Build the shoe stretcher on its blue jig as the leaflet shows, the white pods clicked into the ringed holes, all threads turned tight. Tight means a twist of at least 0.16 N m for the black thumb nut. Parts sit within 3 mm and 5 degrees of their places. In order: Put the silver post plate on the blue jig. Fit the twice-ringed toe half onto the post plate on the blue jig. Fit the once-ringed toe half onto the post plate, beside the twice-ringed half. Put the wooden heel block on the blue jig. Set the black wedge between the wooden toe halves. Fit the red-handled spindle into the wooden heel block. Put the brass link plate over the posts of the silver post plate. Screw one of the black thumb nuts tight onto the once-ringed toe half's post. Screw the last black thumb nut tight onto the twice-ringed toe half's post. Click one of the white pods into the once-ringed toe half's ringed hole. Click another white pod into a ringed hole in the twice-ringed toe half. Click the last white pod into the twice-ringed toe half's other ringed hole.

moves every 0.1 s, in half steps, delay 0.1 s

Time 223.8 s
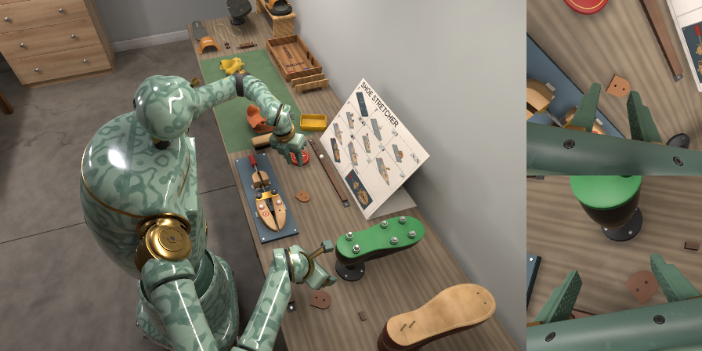C549 R527726361545582536562500422084e468683277 L518723458525597498585477454038e469683521

L577530586491442516500
L573540586492442520500
L567546580492442520500
L559552573494446519500
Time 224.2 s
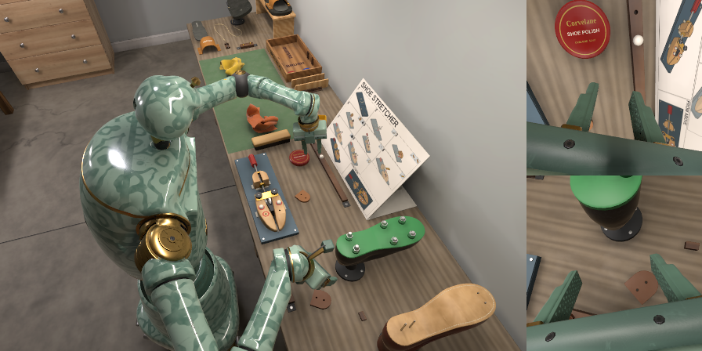C549 R527726361545582536562500422084e468683277 L534730477513599500599487496038e469684521

L549552562498454517500
L532544540500468513500
L517532518501484506500
L506516503501494502500
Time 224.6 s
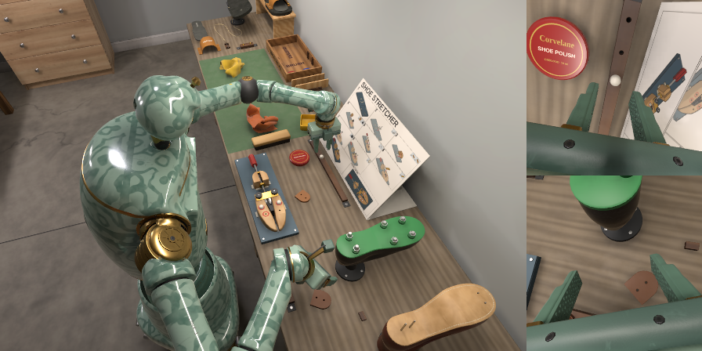C549 R527726361545582536562500422084e468683277 L543741489500600500597500526038e475686515

L500506500
hold
hold
L500498500
hold
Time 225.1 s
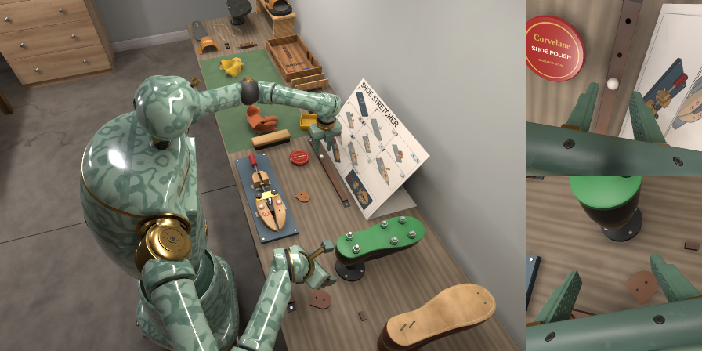C549 R527726361545582536562500422084e468683277 L544742489500600500596500527038e475687514

L499506498500500500495
L498522496
L496532497
L497534499
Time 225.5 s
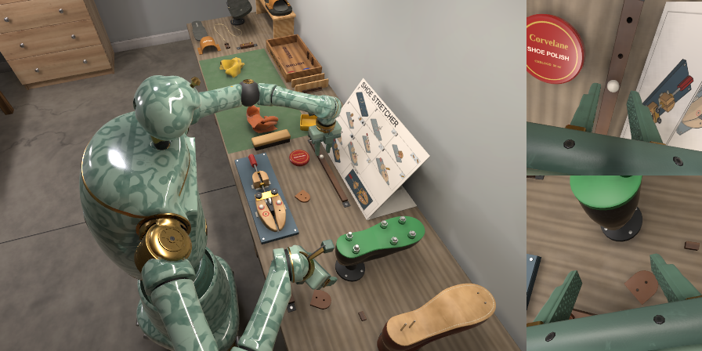C549 R527726361545582536562500422084e468683277 L544745489500600500596500527033e475688513

L498526501
L500512500499500498500
hold
hold
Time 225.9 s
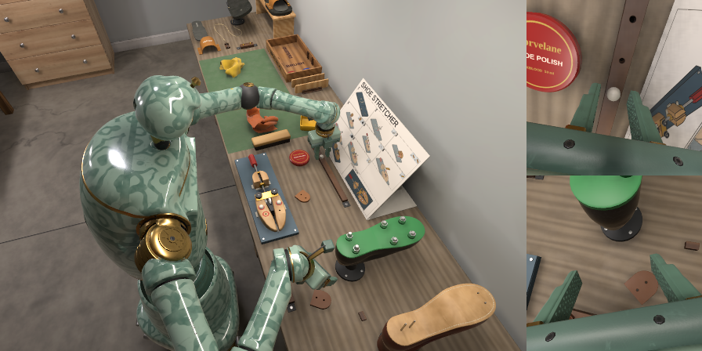C549 R527726361545582536562500422084e468683277 L543750489500600500596500527033e475691513

L499498498500500500467
hold
hold
hold
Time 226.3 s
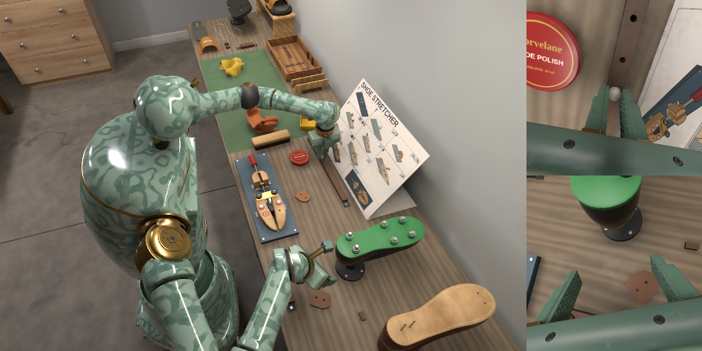C549 R527726361545582536562500422084e468683277 L543750489500600500596500527014e475691513

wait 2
L498484501
L498468501
L495448496499502498500
L489436483500504496500
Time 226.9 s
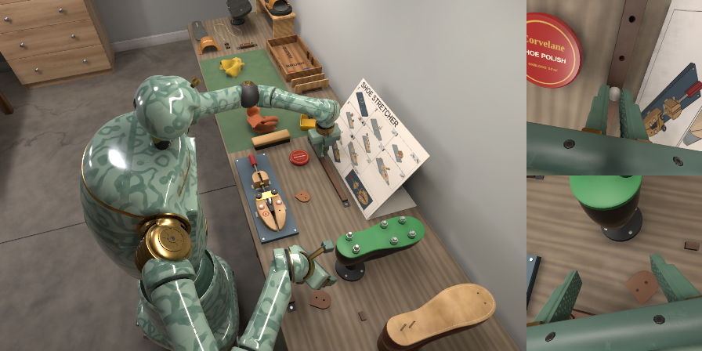C549 R527726361545582536562500422084e468683277 L543747489501600500596499527014e475689514

L471436459501510488500
L453442432500516482500
L442452415499518480500
L435460408499518480500
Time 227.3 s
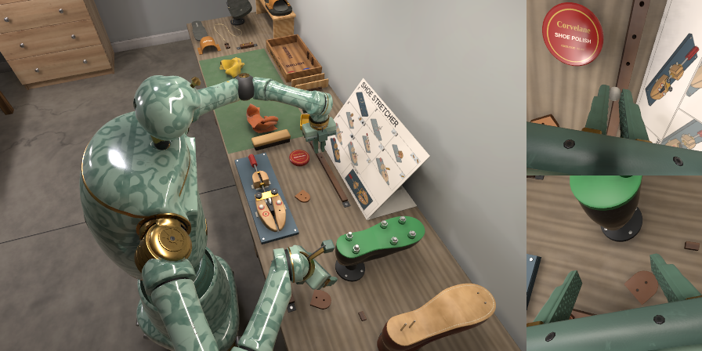C549 R527726361545582536562500422084e468683277 L538733480510600500597490520014e471684519

L432468405498516483500
L429474404498516488500
L426480403500514496500e523492479
L424486402501514502500
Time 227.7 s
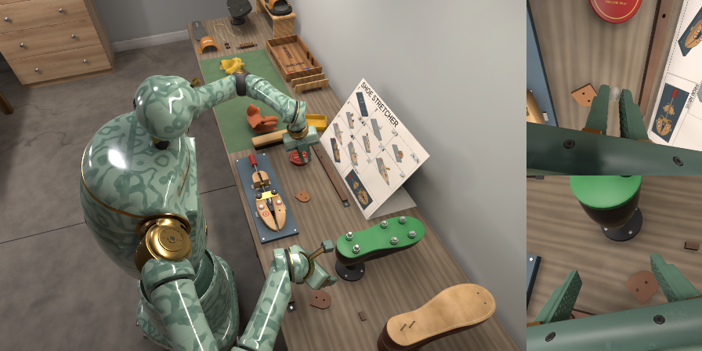C549 R527726361545582536562500422084e468683277 L521725457524597497597477507014e472681519

L422498403500516509500
L420508404502518512500
L420518404505522518500
L423526405505524522500
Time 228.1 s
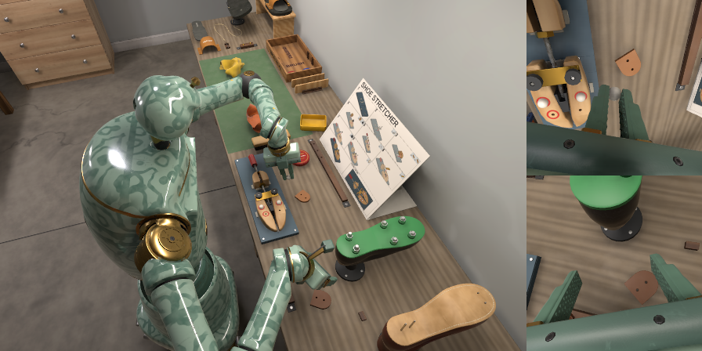C549 R527726361545582536562500422084e468683277 L507725439519598496598481497014e479679511

L430532415505522522500
L439536428504520520500e531524425
L459532452501514515500e517532446
L479526473500508509500
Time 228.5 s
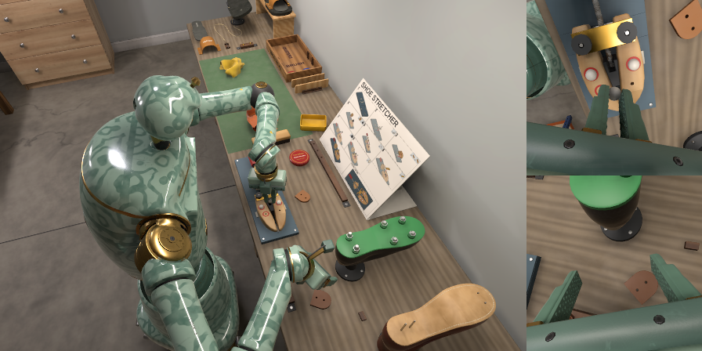C549 R527726360545582536562500422084e468683277 L491731421502600498598497480014e488680494

L490514489
L496504497
hold
hold
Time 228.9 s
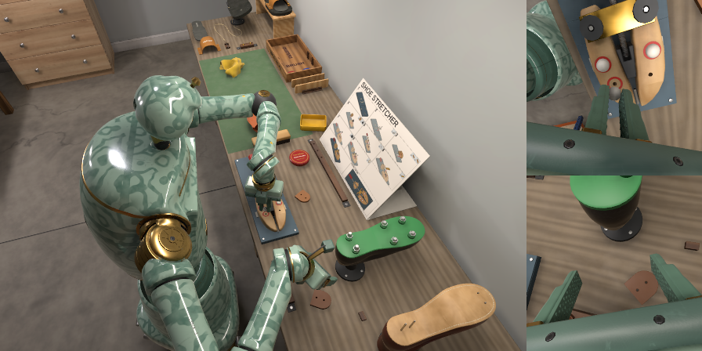C549 R527726361545582536562500422084e468683277 L488735417498600498597501476014e489684491

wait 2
L500502500
L500506500501502497500
L500510500
L498510501
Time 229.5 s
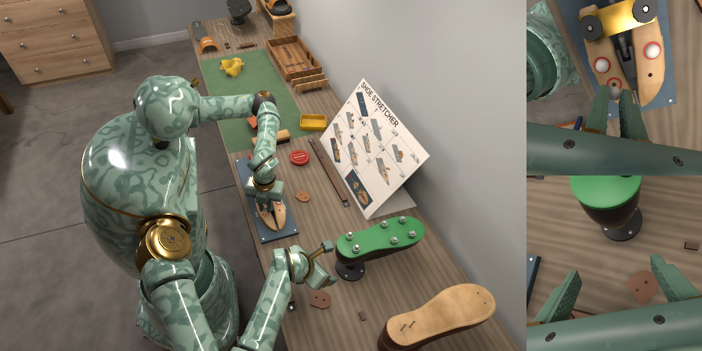C549 R527726361545582536562500422084e468683277 L488736417499600499597501476014e489684490

L498510501
L500510500
L500512500
L498510501
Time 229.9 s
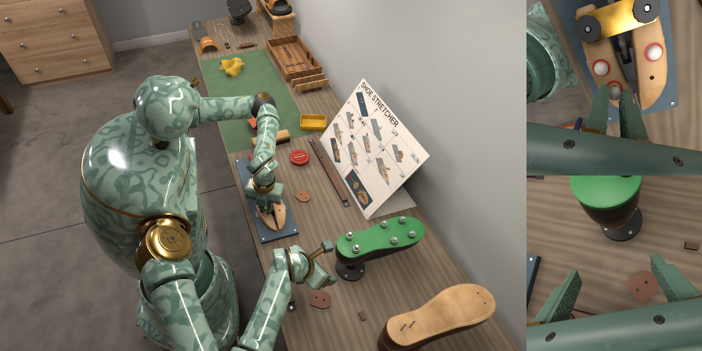C549 R527726361545582536562500422084e468683277 L489738417499600499597500475014e488686490

L498510501
L500510500
L500510500
L498508501
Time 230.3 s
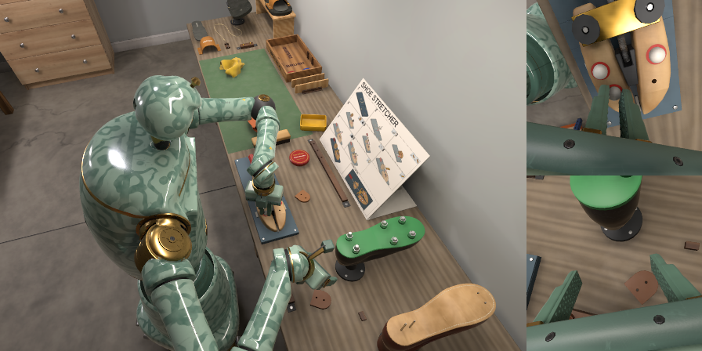C549 R527726361545582536562500422084e468683277 L489741417499600499597500475014e488688491

L498500501
hold
hold
hold
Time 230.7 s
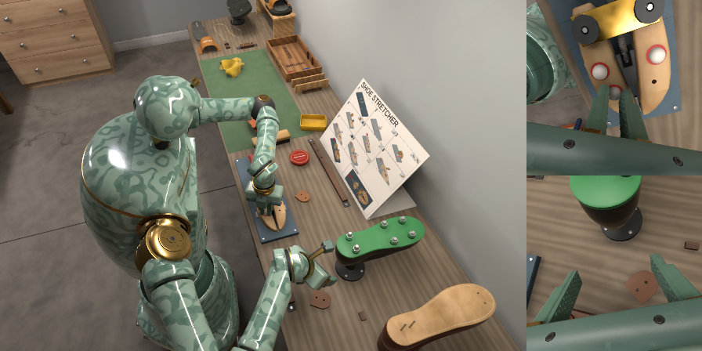C549 R527726361545582536562500422084e468684277 L488741417500600499597500475014e488688491

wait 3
L500506500
L500510500
L500514500
L500518500
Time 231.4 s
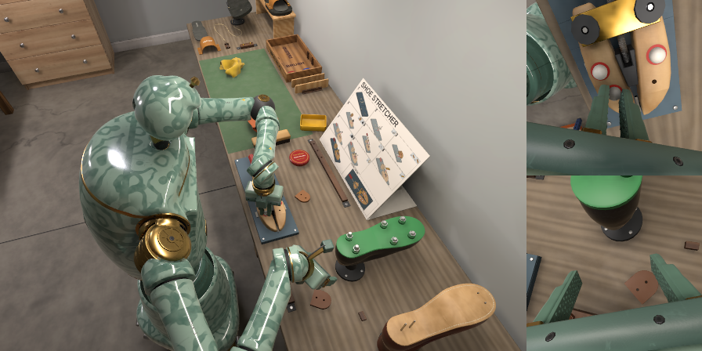C549 R527726361545582536562500422084e468683277 L488741417500600499597500475014e488688491

L500522500
L498526501
L500526500
L500500500
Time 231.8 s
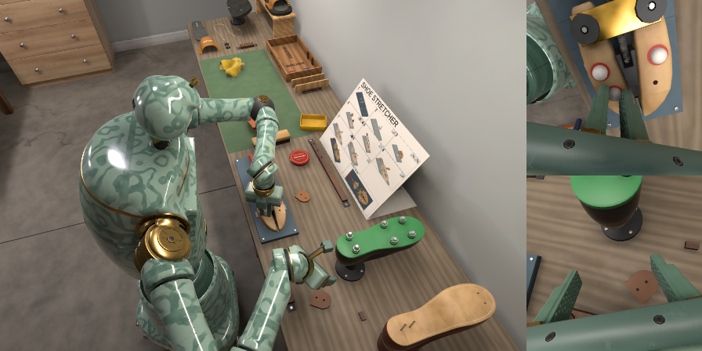C549 R527726361545582536562500422084e468683277 L488742417500600499597500475014e488689491

hold
R500498500
hold
hold
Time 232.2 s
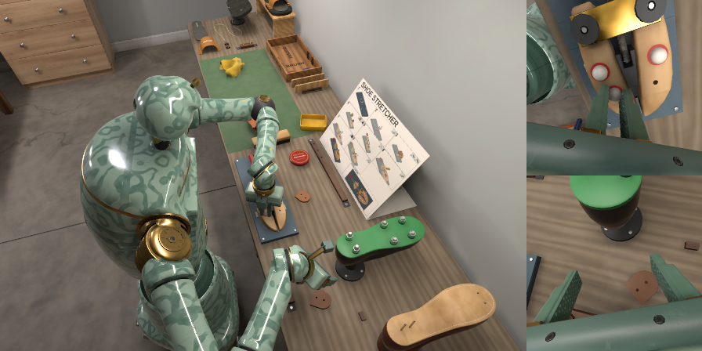C549 R527726361545582536562500422084e468684277 L488742417499600499597500475014e488688490

hold
L498498501
L498496501
L500494500
L500496500
hold
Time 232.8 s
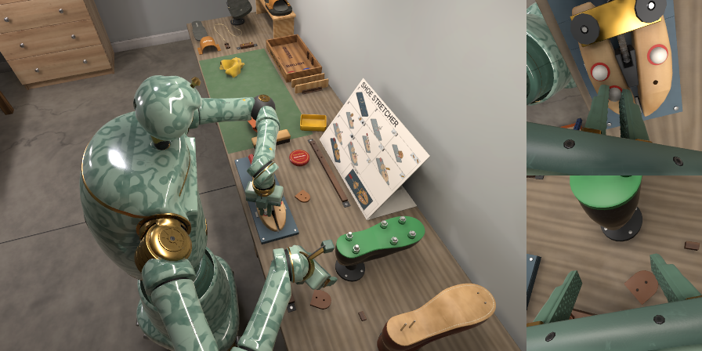C549 R527726361545582536562500422084e468683277 L488741417499600499597500475014e488688491

hold
L500500500
L500502500500500500510
L498502501500500500506
L498500501
hold
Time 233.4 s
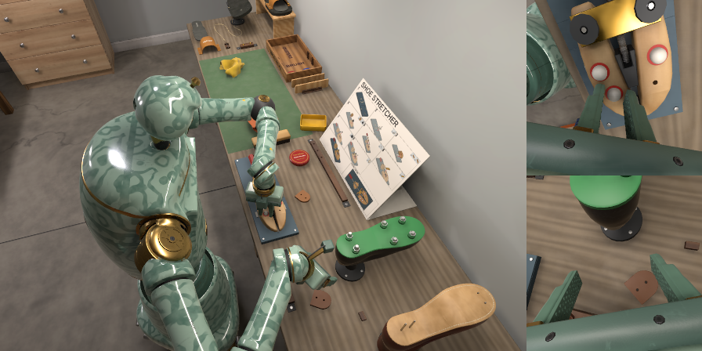C549 R527726360545582536562500422084e468683277 L489742417499600499597500475024e488688491

L500500500
hold
hold
L498486501
L498470501
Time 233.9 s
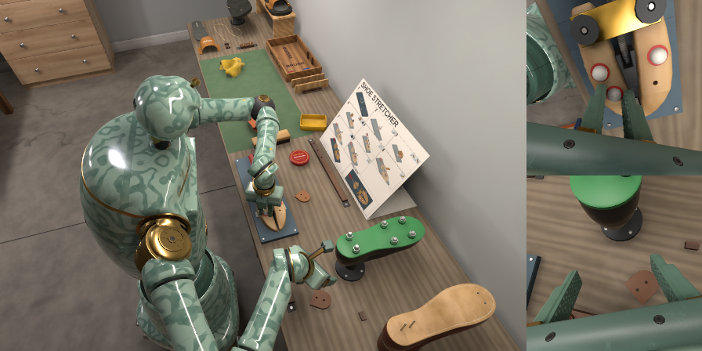C549 R527726361545582536562500422084e468683277 L488741417499600499597500475020e488688491

L502450504499504498500
L507434510495510496500
L523434526491530487500e486480541
L539444545487552480506e469512566
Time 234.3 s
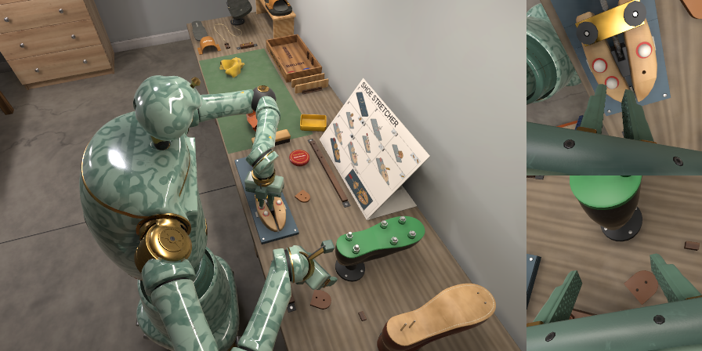C549 R527726360545582536562500422084e468683277 L490730419502600496595497469020e488680493

L548460556490562472500e460532573
L550470560494564467510e452542568
L550478560502562465500
L551484561507560462510
